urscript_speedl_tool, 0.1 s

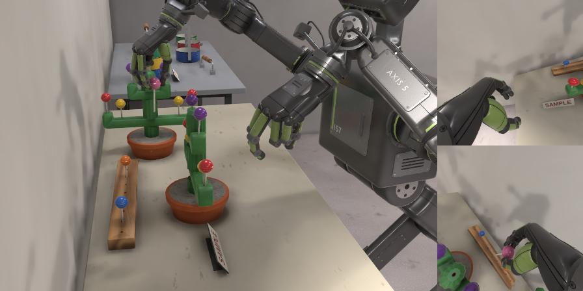R -154 301 1080, 0 100 3, -87 1 -50, 23, tips 15 25 125, 24 62 126, 6 64 126, -10 41 60, -21 41 55. L 97 321 745, -8 98 16, 88 0 47, 49, tips 15 -15 124, 24 -79 125, 7 -79 126, -10 -40 66, -21 -39 60. Base. Camera 640, 0 40 92, 100 0 0

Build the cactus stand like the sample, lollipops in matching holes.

speedl(in_tool([0.134, -0.150, -0.080, 0.02, -0.04, 0.16]), a=5) # right
rq_move(236) # right
set_thumb([0.000, 0.000, 0.000]) # right
set_index([0.000, 0.000, 0.000]) # right
set_middle([0.000, 0.000, 0.000]) # right
set_ring([0.000, 0.000, 0.000]) # right
set_little([0.000, 0.000, 0.000]) # right
speedl(in_tool([0.000, 0.000, 0.000, 0.00, 0.00, 0.00]), a=5) # left
rq_move(124) # left
set_thumb([0.000, 0.000, 0.000]) # left
set_index([0.000, 0.000, 0.000]) # left
set_middle([0.000, 0.000, 0.000]) # left
set_ring([0.000, 0.000, 0.000]) # left
set_little([0.000, 0.000, 0.000]) # left
set_base([0.000, 0.000, 0.00])
